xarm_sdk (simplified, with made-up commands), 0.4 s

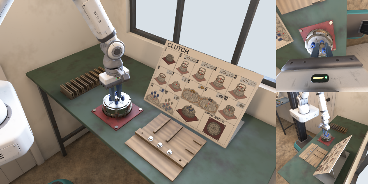R 506 -37 111, 0 0 -100, -100 -5 0, 20. Camera 188 -643 672, 45 64 -62, 82 -57 1
arm.set_servo_cartesian([505.8, -37.3, 111.4, 179.8, 0.3, -87.2])
arm.set_gripper_position(153)

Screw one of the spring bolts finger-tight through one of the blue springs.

arm.set_servo_cartesian([506.1, -37.7, 111.2, 180.0, 0.1, -50.5])
arm.set_gripper_position(0)
